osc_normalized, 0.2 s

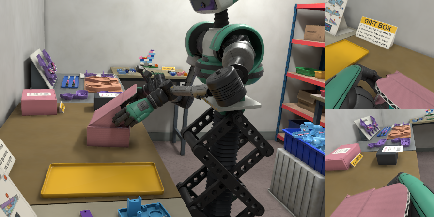R 438 -84 106, 72 1 -70, 2 -100 0, 0, tips 15 36 124, 24 50 125, 6 50 124, -10 43 56, -22 42 51. L 456 143 103, 51 -49 -71, -68 -74 2, 25, tips 15 -27 125, 25 -69 126, 7 -64 125, -10 -42 58, -22 -40 53. Base. Camera 546 1434 495, -18 -95 -25, -98 17 6

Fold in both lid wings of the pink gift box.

[0.000, 0.000, 0.000, 0.000, 0.000, 0.000, 0.99, 0.000, 0.000, 0.000, 0.000, 0.000, 0.000, 0.000, 0.000, 0.000, 0.000, 0.000, 0.000, 0.000, 0.000, 0.000, 0.006, 0.037, 0.014, -0.001, -0.003, -0.025, -0.12, 0.000, 0.071, 0.000, -0.007, -0.057, -0.012, -0.005, -0.077, -0.002, 0.001, 0.015, 0.004, -0.005, 0.002, -0.006, 0.000, 0.000, 0.000]
